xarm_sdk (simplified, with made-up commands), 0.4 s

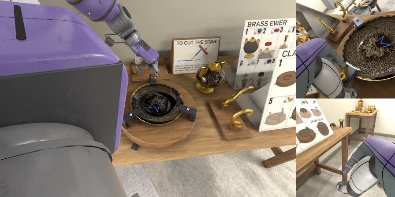R 440 -238 105, 34 50 -79, 93 -31 21, 8, tips 15 30 124, 16 63 126, 6 43 74, -10 40 66. L 380 429 117, 1 0 -100, -59 81 0, 29, tips 15 -19 124, 14 -81 125, 7 -44 74, -10 -40 66. Base. Head 56 50. Camera 138 64 483, 36 53 -77, 83 -56 0
right.set_servo_cartesian([440.2, -237.7, 104.6, 165.4, -35.0, 80.0])
right.set_gripper_position(75)
right.move_thumb(15.3, 29.9, 124.3)
right.move_index(15.6, 63.4, 125.6)
right.move_middle(6.4, 43.4, 73.9)
right.move_ring(-9.9, 39.9, 65.8)
left.set_servo_cartesian([380.3, 428.9, 117.0, -179.7, 0.3, -144.2])
left.set_gripper_position(255)
left.move_thumb(15.4, -18.6, 124.1)
left.move_index(13.6, -81.2, 125.3)
left.move_middle(6.6, -43.5, 74.4)
left.move_ring(-9.7, -40.1, 65.7)
base.move(0.0, 0.0, 0.0)
head.move(56.0, 50.0)

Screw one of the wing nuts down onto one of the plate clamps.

right.set_servo_cartesian([440.3, -237.7, 104.6, 165.4, -34.9, 80.0])
right.set_gripper_position(76)
right.move_thumb(15.5, 30.3, 124.1)
right.move_index(15.5, 63.2, 125.6)
right.move_middle(6.3, 43.4, 73.7)
right.move_ring(-9.9, 39.9, 65.1)
left.set_servo_cartesian([373.3, 453.8, 115.7, -179.8, 0.2, -144.4])
left.set_gripper_position(233)
left.move_thumb(15.9, -18.1, 124.0)
left.move_index(15.8, -75.7, 125.4)
left.move_middle(6.6, -43.5, 74.5)
left.move_ring(-9.8, -40.1, 65.8)
base.move(-0.1, 0.0, 0.0)
